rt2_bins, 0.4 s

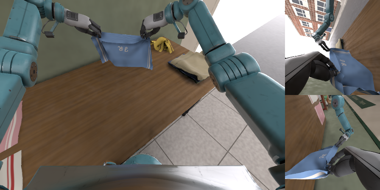R 709 -21 1049, 56 25 -79, -13 97 21, 0, tips 18 49 121, 21 63 124, 4 43 123. L 713 239 1049, 55 -27 -79, 17 96 -22, 0, tips 16 -48 123, 21 -61 124, 4 -55 125. Base. Head 0 55. Camera 170 0 1279, 57 0 -82, 0 -100 0

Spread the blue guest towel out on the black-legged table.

0 113 129 114 126 134 128 255 128 128 128 128 128 128 128 128 128 113 128 114 130 133 129 255 128 128 128 128 128 128 128 128 128 128 128 128 128 128
